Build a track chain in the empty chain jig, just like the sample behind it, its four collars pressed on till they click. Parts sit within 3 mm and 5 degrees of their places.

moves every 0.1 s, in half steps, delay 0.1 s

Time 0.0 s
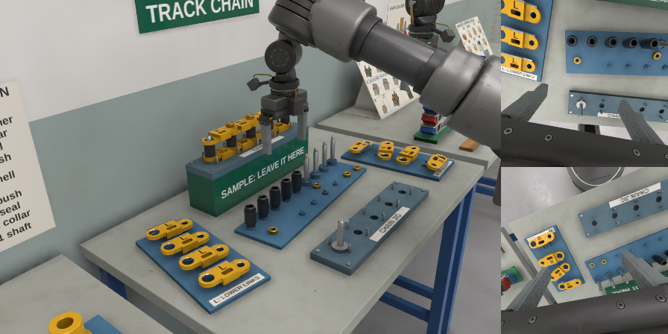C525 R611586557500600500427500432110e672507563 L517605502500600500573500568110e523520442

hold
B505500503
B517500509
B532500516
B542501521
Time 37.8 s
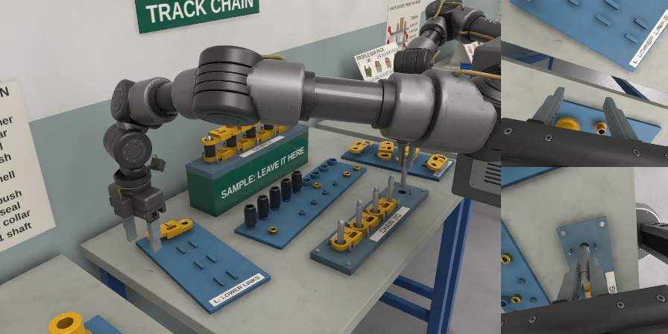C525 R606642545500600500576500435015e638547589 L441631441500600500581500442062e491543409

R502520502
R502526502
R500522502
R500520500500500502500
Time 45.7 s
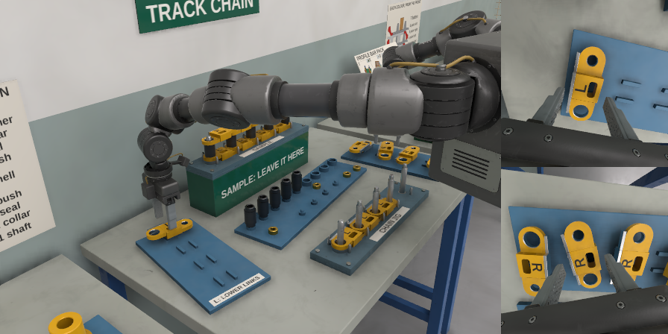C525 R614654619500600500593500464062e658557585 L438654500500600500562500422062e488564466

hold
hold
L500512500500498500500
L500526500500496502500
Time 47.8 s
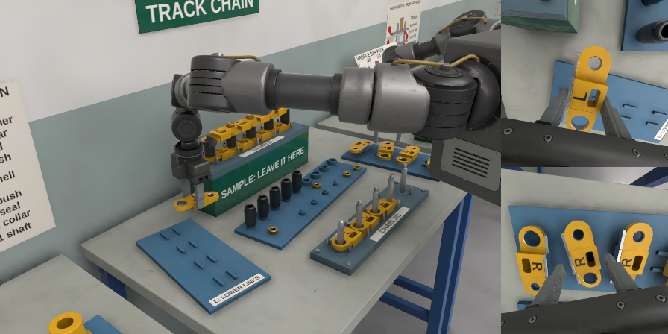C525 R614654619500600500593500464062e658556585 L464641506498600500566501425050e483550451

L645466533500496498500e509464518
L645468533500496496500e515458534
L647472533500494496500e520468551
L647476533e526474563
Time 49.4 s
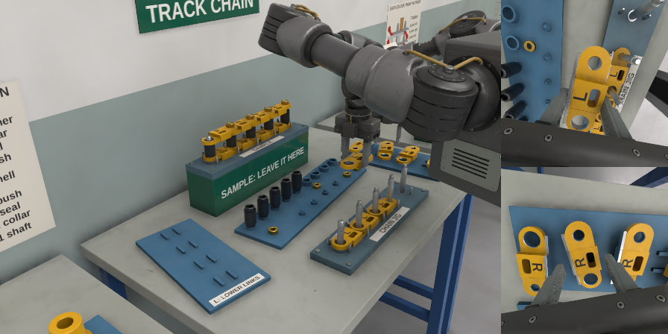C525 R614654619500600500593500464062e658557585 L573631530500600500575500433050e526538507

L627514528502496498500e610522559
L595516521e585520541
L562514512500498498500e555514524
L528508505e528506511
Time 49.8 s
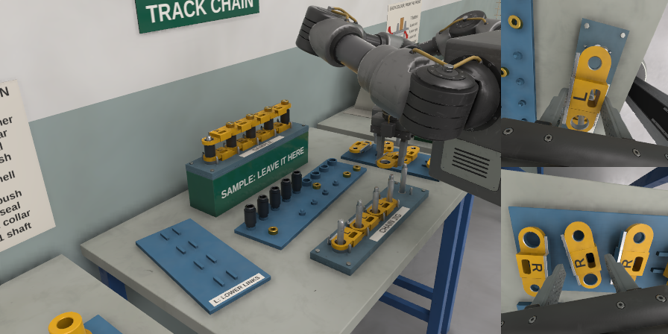C525 R614654619500600500593500464062e658557585 L595634535500600500576500435050e543542516

hold
hold
hold
hold
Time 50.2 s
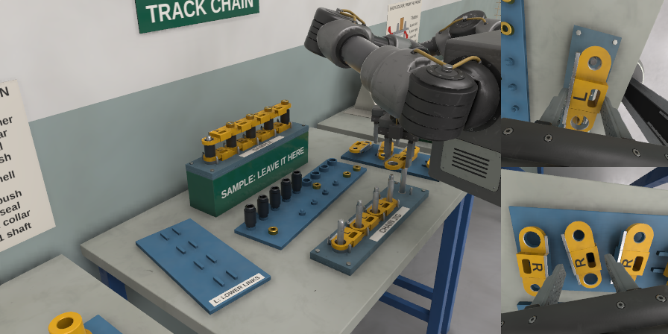C525 R614654619500600500593500464062e658557585 L597635535500600500576500435050e545542516

L500508498502500500500
L498522498
L496530496
L498528498
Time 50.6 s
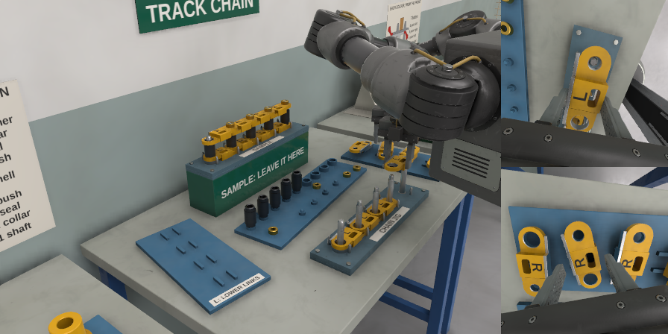C525 R614654619500600500593500464062e658557585 L597638535500600500576500435050e544545517

L500524500
L500522500
L500530500
L500540498
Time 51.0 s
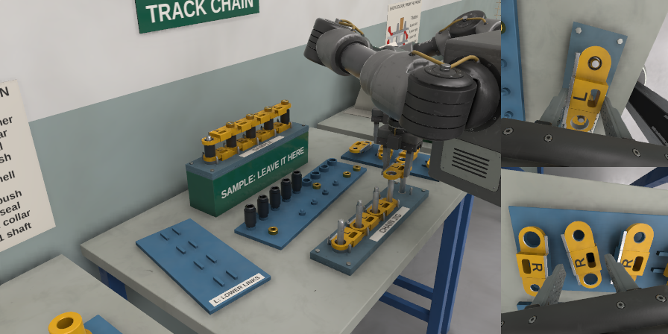C525 R614654619500600500593500464062e658556585 L597643535500600500576500435050e545549517

L500552498
L500556500
L502552500
L500544500e506530502
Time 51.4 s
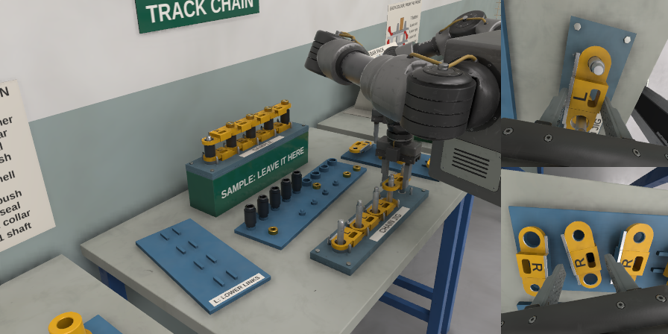C525 R614654619500600500593500464062e658557585 L597654535500600500576500435050e546558518

L500534498e506522502
L498526500e506518502
L500514500e502510500
L500510500500500500512
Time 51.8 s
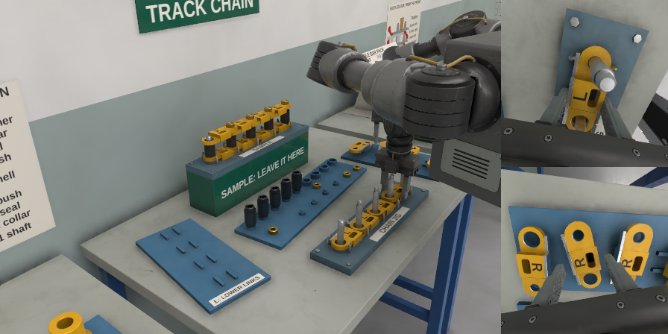C525 R614654619500600500593500464062e658557585 L597661535500600500576500435050e547562518

hold
hold
hold
L500498500
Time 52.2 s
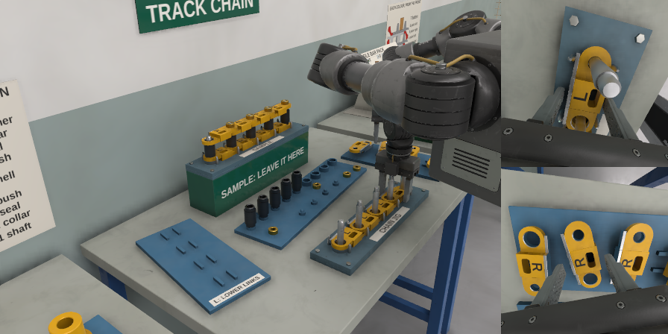C525 R614654619500600500593500464062e658557585 L597662535500600500576500435062e547562518

L498486500
L498464498
L496430500
L492400500
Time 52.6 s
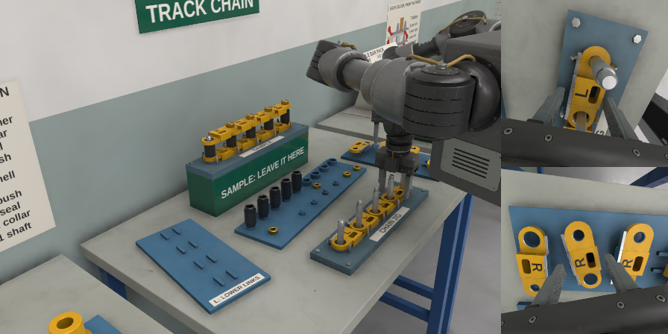C525 R614654619500600500593500464062e658557585 L596655535500600500576500435062e545558518

L476380507e469404483
L456378513500500500482e457400473
L423398522e441416462
L397428527e427442456
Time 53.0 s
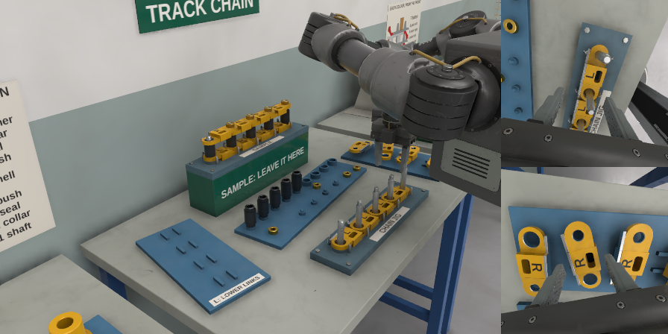C525 R614654619500600500593500464062e658557585 L589633538500600501576500435061e538540514

L377466534e421470454
L369494538
L367518538
L369532538
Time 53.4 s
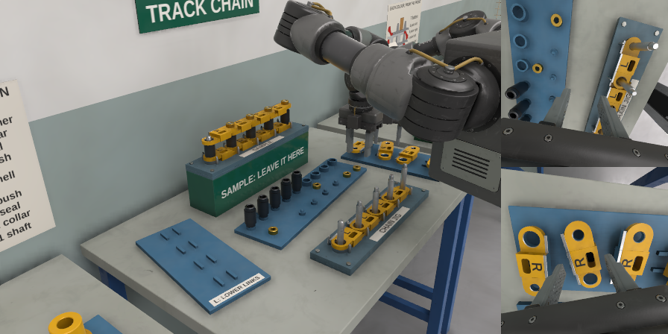C525 R614654619500600500593500464062e658557585 L568630544501600500576500435044e527537507

L371542536
L375548534
L379550534e474532487
L391546531e484530494
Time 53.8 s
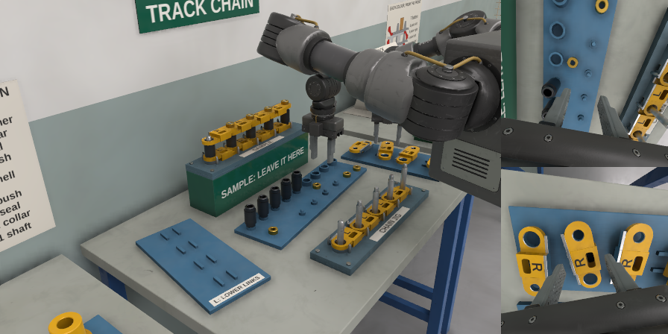C525 R614654619500600500593500464062e658557585 L544638550501600500576499435044e517542502

L417534523e492524498
L447522516e498514500
L476512509e504508504
L492504504e502502502
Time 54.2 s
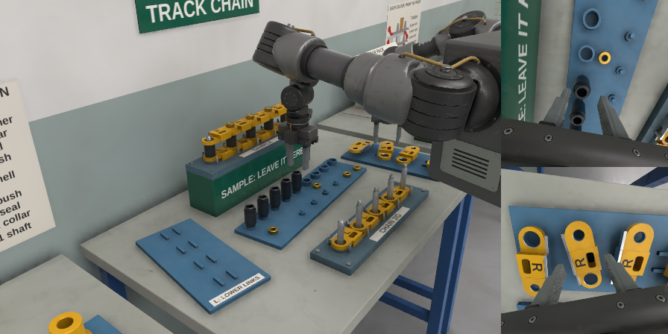C525 R614654619500600500593500464062e658557585 L528644555500600500576500435044e515547501

L500500500e502502502
hold
hold
L500508500
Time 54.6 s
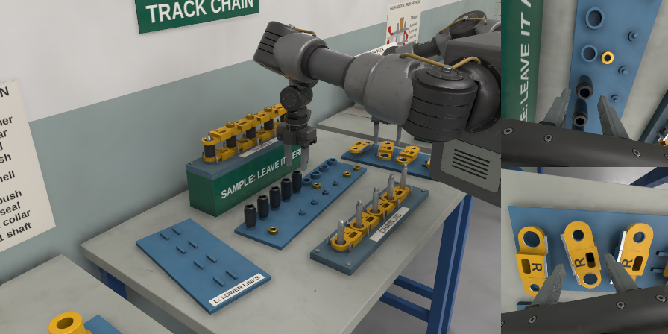C525 R614654619500600500593500464062e658557585 L528644555500600500576500435044e515547501

L502520500
L502538498
L500548500
L500546498
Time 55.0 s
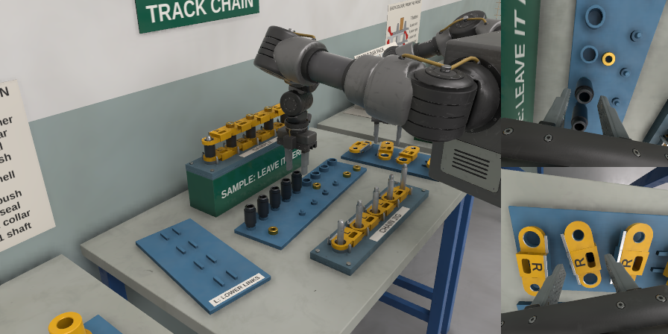C525 R614654619500600500593500464062e658557585 L529649555500600500576500435044e515549501

L500534500
L500520500
L500510500500500502460
L500504500500500502460
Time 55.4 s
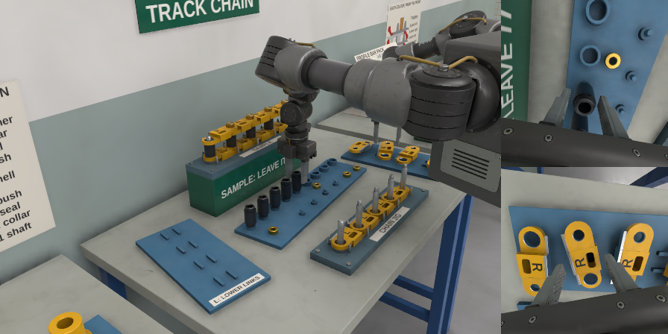C525 R614654619500600500593500464062e658557585 L528655555500600500576500435039e516555502

L500502500500500500461
hold
L500498500
L500484498
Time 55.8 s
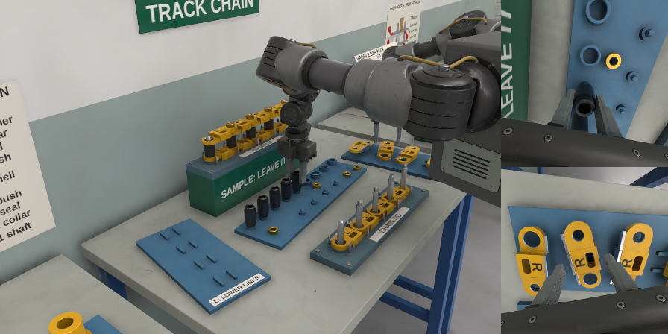C525 R614654619500600500593500464062e658557585 L529655555500600500576500435031e516555503

L502468498
L510450496
L526440489
L557432476
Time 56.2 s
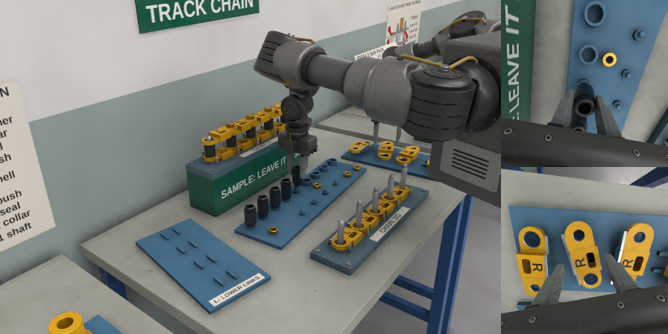C525 R614654619500600500593500464062e658557585 L530649555500600500576500435031e515552502

L585430465e504442494
L609432455
L620436450
L626444446
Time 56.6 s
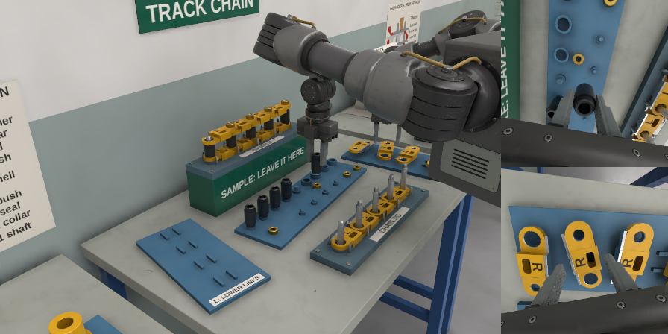C525 R614654619500600500593500464062e658557585 L549635546500600501576501435031e516540501

L626454446
L628464446
L630472446e563480536
L628486448e573484540
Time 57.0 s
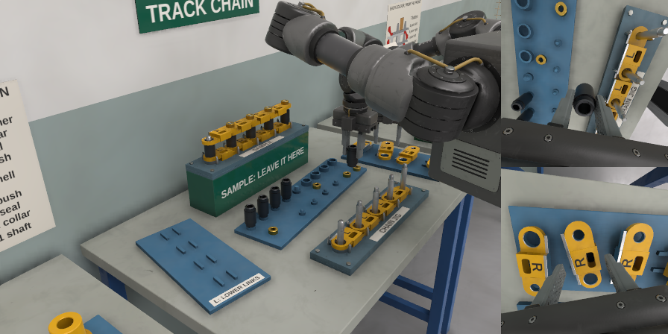C525 R614654619501600500593500464062e658557585 L572628536500600501576501435031e525536506

L618498450e583476539
L589508461e571482530
L559510474e551494522
L528508489e522502511
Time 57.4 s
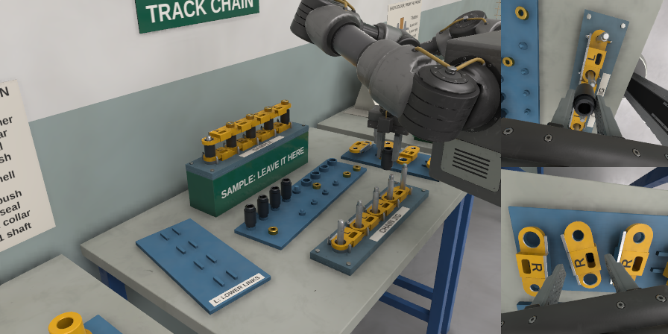C525 R614654619500600500593500464062e658557585 L589628529499600501576501435031e536532511

hold
L500500498
hold
hold
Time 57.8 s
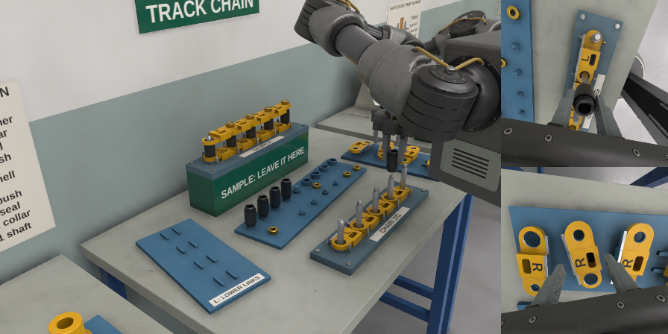C525 R614654619500600500593500464062e658557585 L591629528500600500576500435031e539533512

hold
L500510500
L500522500
L500530500
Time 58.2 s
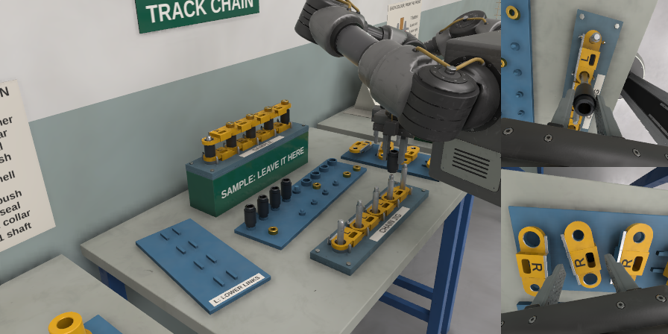C525 R614654619500600500593500464062e658557585 L592631528500600500576500435031e539534513

L500528500
L500524500
L502522498
L500526500
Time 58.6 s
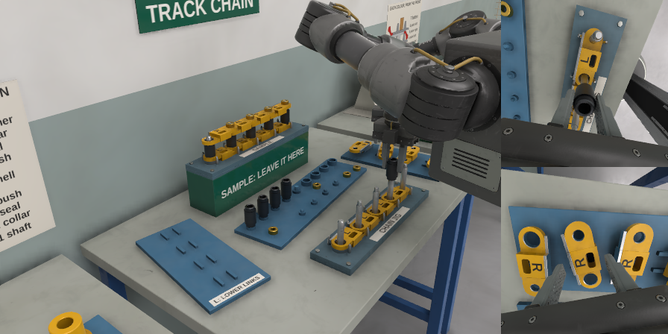C525 R614654619500600500593500464062e658557585 L592636528500600500576500435031e539539514

L500536498
L498546500
L500552500
L500548500
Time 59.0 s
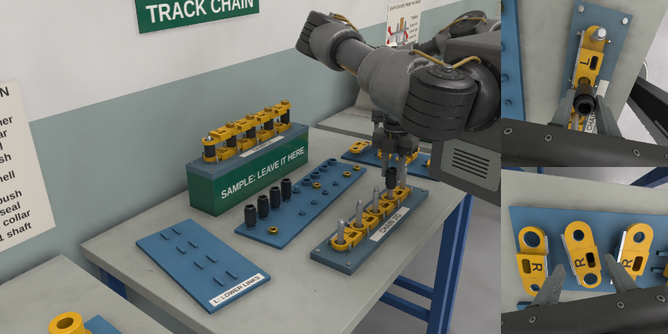C525 R614654619500600500593500464062e658557585 L591645528500600500576500435031e540546515

L500540498
L500530500
L500526498e508514504
L500516500e506508502
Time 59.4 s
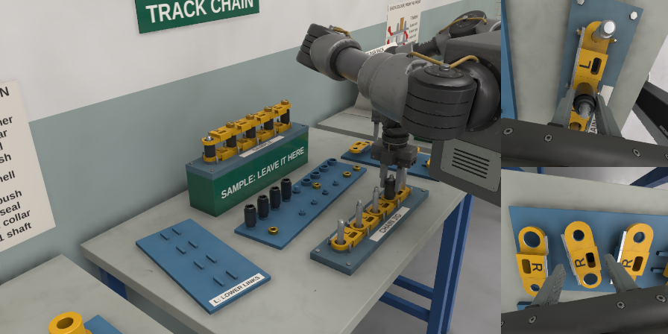C525 R614654619500600500593500464062e658557585 L591651528500600500576500435031e540551516

L500510500500500500513
hold
hold
hold
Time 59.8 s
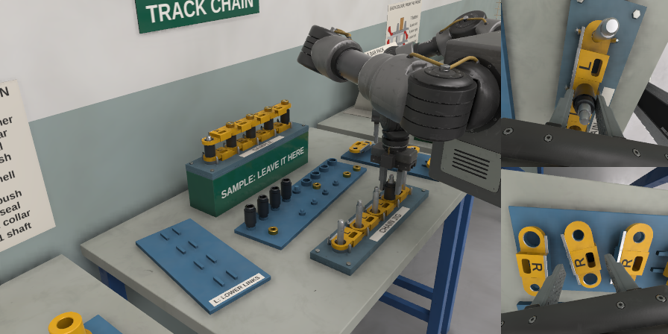C525 R614654619500600500593500464062e658557585 L591653528500600500576500435044e541552516

L500496498
L500484498
L500466498
L498438500
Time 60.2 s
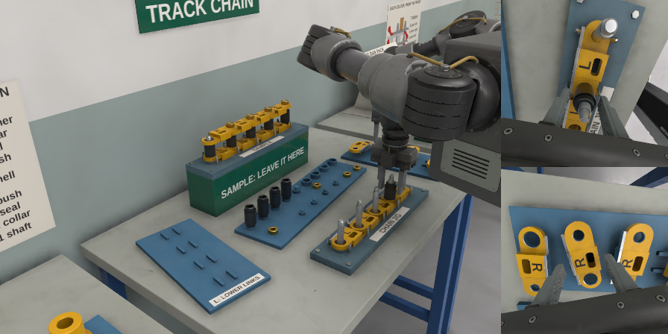C525 R614654619500600500593500464062e658557585 L591650528500600500576500435044e540550516

L490412502
L466410507
L436424512e449436462
L403456519e429458454
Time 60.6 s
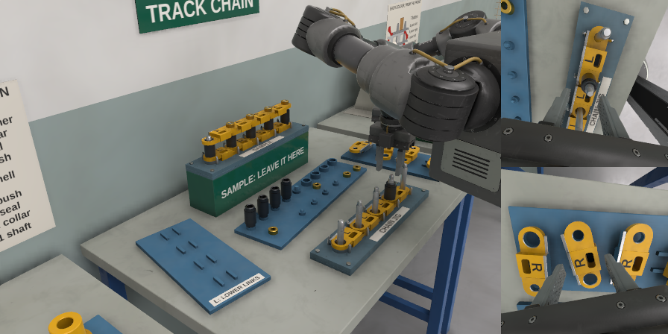C525 R614654619500600500593500464062e658557585 L586634529500600500576500435044e534538511

L381482524e418476447
L367508526
L367518526
L371528524
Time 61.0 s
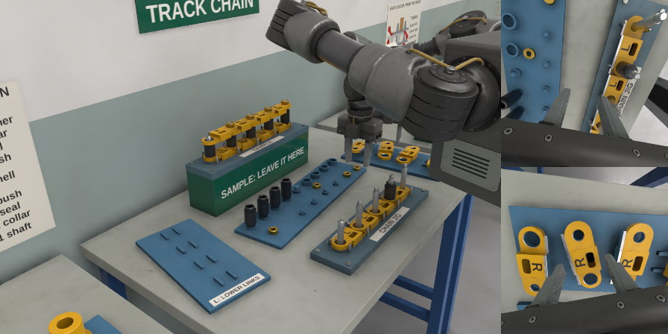C525 R614654619500600500593500464062e658557585 L565633533500600500576500435044e523535504

L371532524
L371536524e453524465
L373534526e461522469
L377530524e471518475
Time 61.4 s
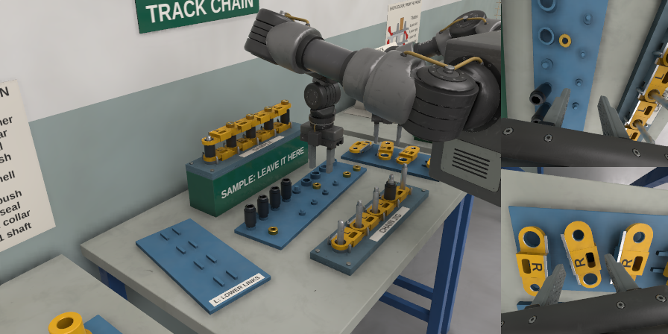C525 R614654619500600500593500464062e658556585 L538640539500600500576500435044e509540494

L389526523
L417518515
L446510510
L474502505
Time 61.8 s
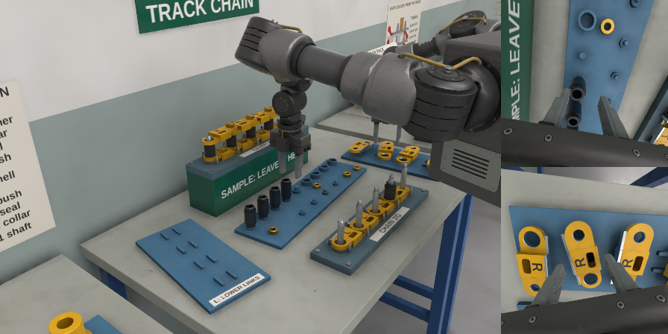C525 R614654619500600500593500464062e658557585 L521644542501600500576500435044e505543491

hold
hold
L502500500
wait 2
L502510500
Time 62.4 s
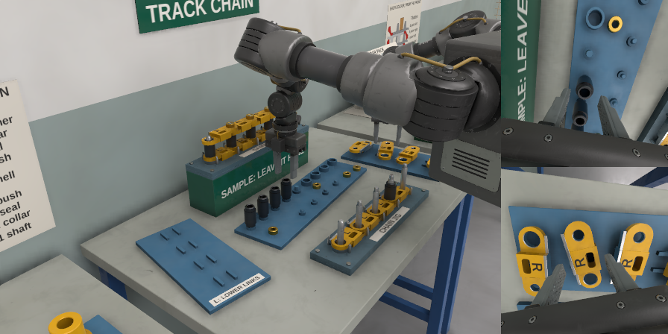C525 R614654619500600500593500464062e658557585 L520644543500600500576500435044e505544491

L502520500
L500538500
L500548500
L500546500
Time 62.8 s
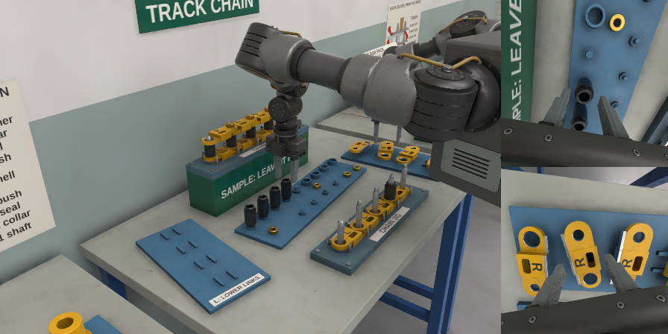C525 R614654619500600500593500464062e658557585 L520650543500600500576500435044e505548492

L500534500
L500518500
L500510500500500500460
L500502500500500500460
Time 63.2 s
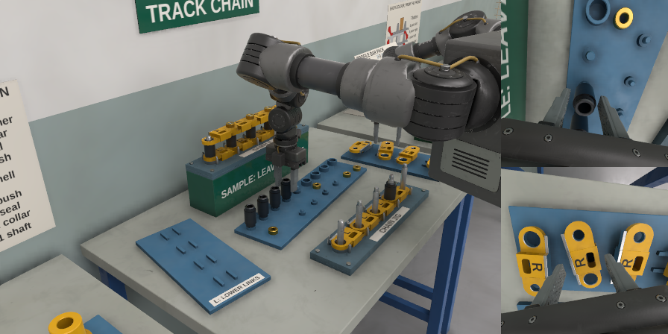C525 R614654619500600500593500464062e658557585 L520655543500600500576500435040e506552493

L500500500500500500460
hold
L500496500
L500484500
L502466500
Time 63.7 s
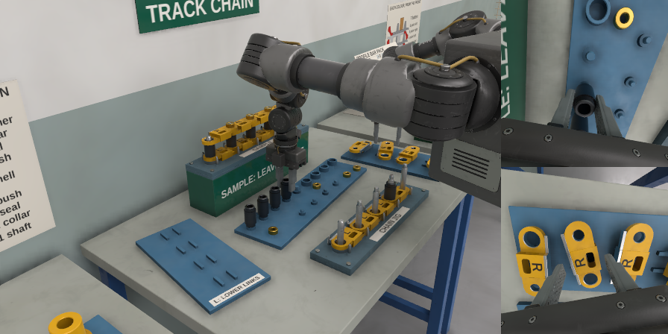C525 R614654619500600500593500464062e658557585 L520655543500600500576500435031e506551493

L514450500e504458498
L532442499
L568438502
L600436503
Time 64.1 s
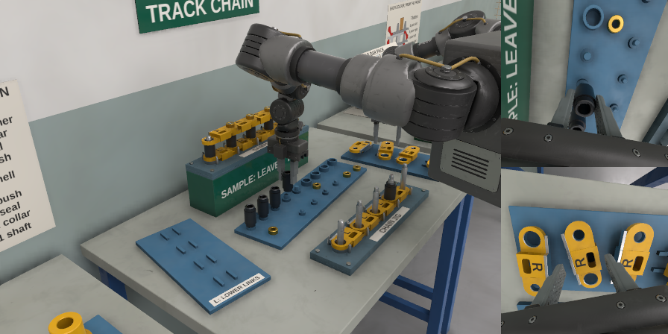C525 R614654619500600500593500464062e658557585 L523646543500600500576500435031e507544493

L626440504
L636444504
L642452504e567468548
L642456504e576470550
